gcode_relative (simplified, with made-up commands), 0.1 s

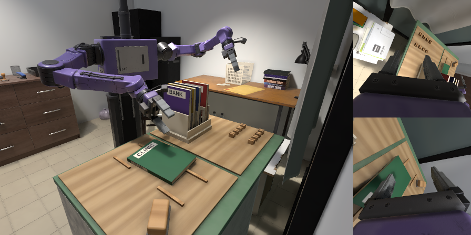R 689 -124 150, 86 16 -48, 50 -13 85, 93. L 531 428 282, 60 -11 -79, 42 -79 44, 60. Base. Camera 1206 -449 433, -75 53 -40, 58 82 0

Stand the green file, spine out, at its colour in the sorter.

T1 G91 G1 X1.6 Y-11.2 Z-9.7 A-1.8 B-2.7 C5.8 S93.1
